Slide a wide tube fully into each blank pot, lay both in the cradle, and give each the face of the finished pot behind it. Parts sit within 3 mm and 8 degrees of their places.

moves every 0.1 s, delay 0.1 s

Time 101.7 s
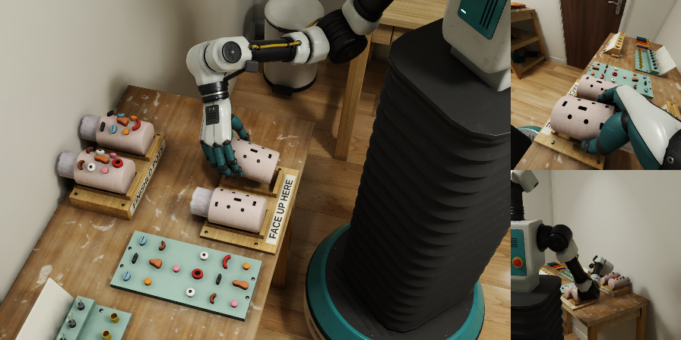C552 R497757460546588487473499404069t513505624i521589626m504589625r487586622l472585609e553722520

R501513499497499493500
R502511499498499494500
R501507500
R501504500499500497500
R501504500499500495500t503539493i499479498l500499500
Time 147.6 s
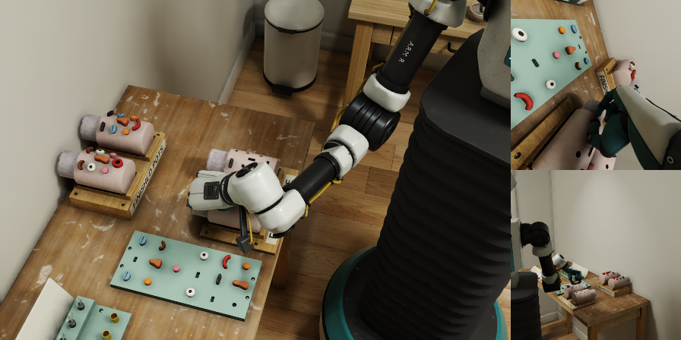C552 R483759430510587548401507509003t518533606i518560608m507544567r490542559l478541554e562724457

R499488494499500501500m499500505r500498504l501498503
R497489492498500501500t500499500m499500504l500499504
R491493490495502502500t500499500m500500502r500500502
R484498489492503503500m500500501r500500502l500500502
R478505489488504505500m500500501r500500502
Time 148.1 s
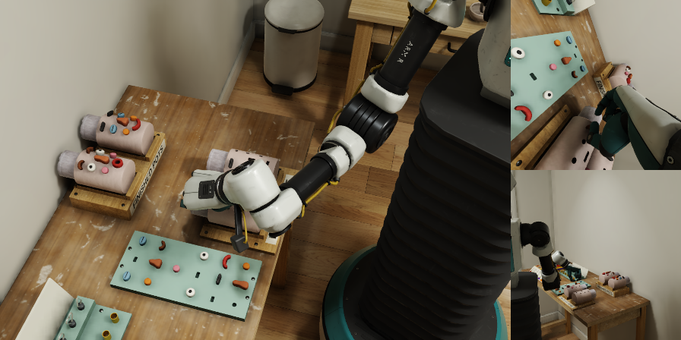C552 R480755426509589544401505511004t518533606i518561608m506544573r490540564l478539559e560723455

R475511488486505506500
R474515489485506507500
R473515489484506507500
R474515489484506507500
R474515490485505507500
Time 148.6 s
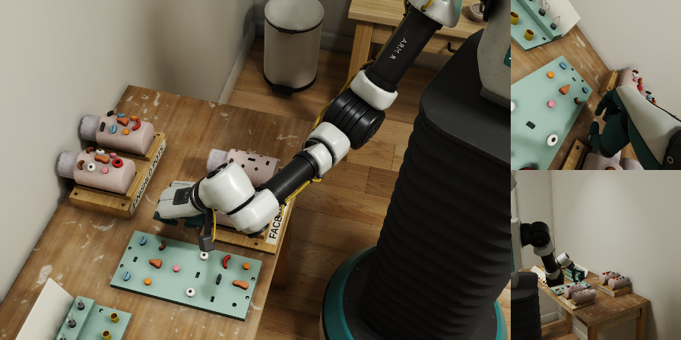C552 R465762419502598519402498520004t518533606i518561608m506543574r490540565l478539559e553719455

R479517492487504506500
R485518494490503505500
R492515496494502503500
R498510499
R501504500
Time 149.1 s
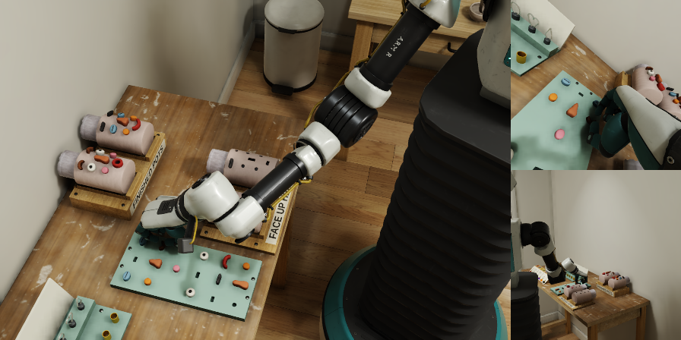C552 R456772415495600501404495527004t518533606i518561608m506543574r490540565l478539559e549717453

hold
hold
hold
R502503501
R502507501500499500500
R502507501
